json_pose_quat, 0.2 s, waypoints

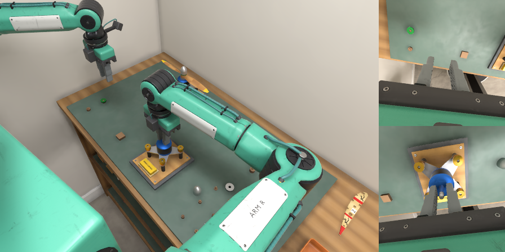R 481 70 129, 0 -1 -100, -16 -99 1, 17. L 520 358 216, 0 0 -100, -15 -99 0, 29. Base. Camera 109 -305 769, 54 40 -74, 61 -79 1
{"right": {"position": [0.481, 0.070, 0.129], "rotation": [0.003, 0.997, -0.079, -0.002], "gripper": 0.017}, "left": {"position": [0.520, 0.358, 0.216], "rotation": [0.000, -0.997, 0.078, -0.001], "gripper": 0.029}, "base": [0.000, 0.000, 0.000]}

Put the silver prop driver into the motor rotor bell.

{"right": {"position": [0.487, 0.062, 0.199], "rotation": [0.002, 0.997, -0.079, 0.000], "gripper": 0.041}, "left": {"rotation": [0.000, -0.997, 0.082, 0.001]}}
